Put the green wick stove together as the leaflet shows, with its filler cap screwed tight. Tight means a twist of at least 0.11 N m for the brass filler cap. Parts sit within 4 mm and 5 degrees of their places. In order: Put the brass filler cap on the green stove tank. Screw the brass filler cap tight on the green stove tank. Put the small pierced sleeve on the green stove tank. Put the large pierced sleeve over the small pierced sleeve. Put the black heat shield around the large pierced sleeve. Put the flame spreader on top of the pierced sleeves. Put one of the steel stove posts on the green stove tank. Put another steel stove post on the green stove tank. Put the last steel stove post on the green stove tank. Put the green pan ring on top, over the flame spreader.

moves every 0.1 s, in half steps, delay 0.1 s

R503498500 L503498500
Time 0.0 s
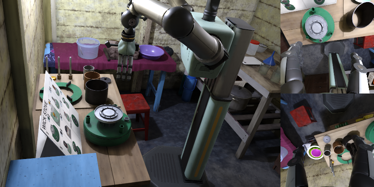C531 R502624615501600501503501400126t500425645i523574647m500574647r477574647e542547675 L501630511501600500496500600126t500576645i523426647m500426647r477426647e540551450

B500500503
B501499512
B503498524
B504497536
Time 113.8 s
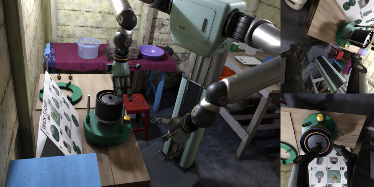C531 R491645493501600495544495410026t500477645i523597634m500521647r477597634e468540560 L545655426465584542446445564126t500576645i523426646m500426647r477426646e633557424

R409494597501478502500
R407496599503476500500
R409500597503476500500e482496593
R407502596501476502500e485508594
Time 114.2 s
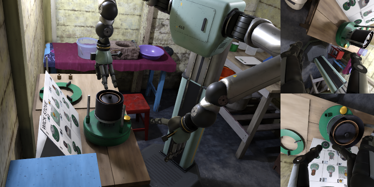C531 R470644513501600496559496419026t500477645i523596635m500521647r477595635e462539582 L545655426465584542446445564126t500576645i523426646m500426647r477426646e633557424

R407502596501474502500e487522594
R409506597501472502500e492530587
R407506599502472503500e498530581
R407506599502472503500
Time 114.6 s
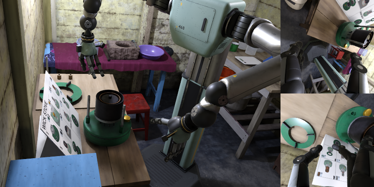C531 R450645534502600497574497433026t500477645i523596635m500521647r477595635e460544604 L545655426465584542446445564126t500576645i523426646m500426647r477426646e633557424

R409508597504472502500
R409508595502472503500
R411510593501472502500
R410510596501472502500
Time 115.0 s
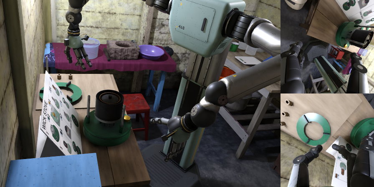C531 R430648555502600498586497450026t500477645i523596635m500521647r477595635e461548616 L545655426465584542446445564126t500576645i523426646m500426647r477426646e633557424

R410512596502474503500e503530526
R412512595502474503500
R412514595502476503500
R412514592502478503500
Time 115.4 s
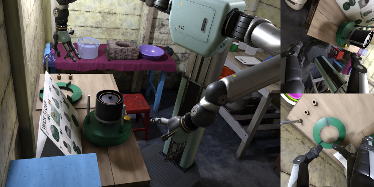C531 R409651575501600499594498467026t500477645i523596635m500521647r477595635e462553620 L545655426465584542446445564126t500576645i523426646m500426647r477426646e633557424

R418516587501480502500
R425514579500482503500e487530464
R435516572501486504500e490538455
R445516563501488502500
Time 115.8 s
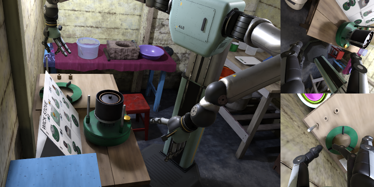C531 R392655593501600499598499480026t500477645i523596635m500521647r477595635e459558614 L545655426465584542446445564126t500576645i523426646m500426647r477426646e633557424

R456514550501492502500
R464512538502494503500
R477512526
R487508516500498503500
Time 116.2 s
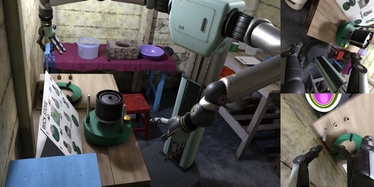C531 R383658601501600500599499485026t500477645i523596635m500521647r477595635e458566601 L545655426465584542446445564126t500576645i523426646m500426647r477426646e633557424

R496504508
hold
hold
hold
